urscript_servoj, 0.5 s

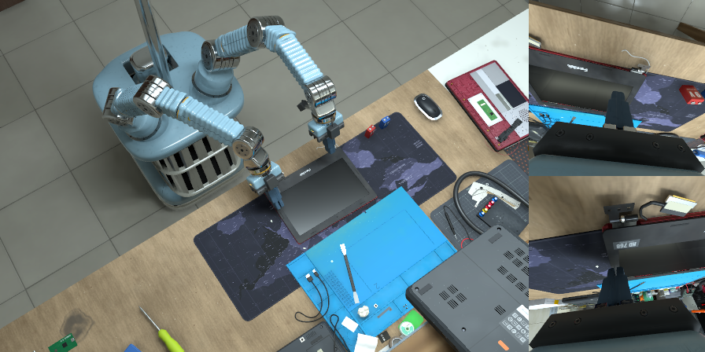R joints -41 43 -19 62 -25 50 32, 694 18 802, 64 3 -76, -5 100 0, 3. L joints -9 28 2 56 -24 77 9, 646 244 841, 38 1 -93, -2 100 0, 0. Torso joints 250. Camera 1147 -345 2291, -34 23 -91, 56 83 1
servoj([-0.7177, 0.7440, -0.3291, 1.0810, -0.4421, 0.8716, 0.5546]) # right
rq_move(247) # right
servoj([-0.1600, 0.4970, 0.0267, 0.9746, -0.4255, 1.3432, 0.1542]) # left
rq_move(255) # left
set_torso([0.250])

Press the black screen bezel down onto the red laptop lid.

servoj([-0.5192, 0.8049, -0.1304, 0.9008, -0.3212, 0.9039, 0.1467]) # right
rq_move(255) # right
servoj([-0.0800, 0.6325, -0.0116, 0.8635, -0.4425, 1.0970, 0.1838]) # left
